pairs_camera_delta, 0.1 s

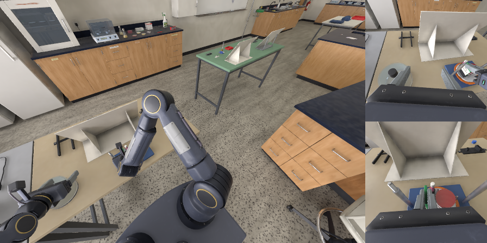R -342 175 709, -51 -11 86, 79 -46 41, 7. L -503 239 513, -32 -19 93, 92 -29 26, 81. Base. Head -37 49. Camera 743, 0 -66 -75

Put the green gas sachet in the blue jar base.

R: position x=+1 y=+5 z=+3 rotation rx=+1.3 ry=-0.7 rz=+0.6 grip=-7 | L: position x=+0 y=+0 z=+0 | base forward=+0 left=+0 turn_left=+0.0 | head pan=+0.1 tilt=+0.0
